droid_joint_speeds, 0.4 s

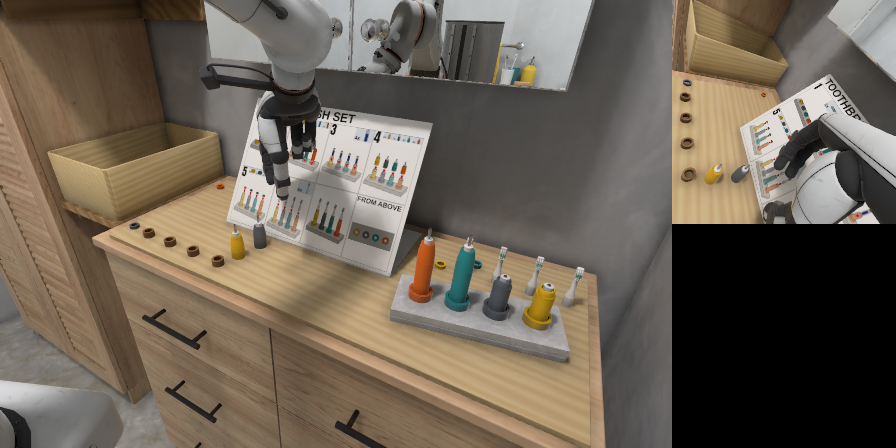R joints 37 9 108 27 56 -97, 564 -221 177, 0 -1 -100, 94 35 0, 47, tips 21 32 177, 34 100 178, 9 100 178, -14 57 94, -31 56 85. Torso joints 520. Camera -77 -392 455, 87 9 -49, 11 -99 2

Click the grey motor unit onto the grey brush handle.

[-0.26, 0.15, 0.09, 0.21, -0.22, -0.14, 0.66, 0.000, 0.000, 0.000, 0.000, 0.000, 0.000, 0.000, 0.000, 0.000, 0.000, 0.000, 0.000, 0.000, 0.000, 0.000, 0.000]
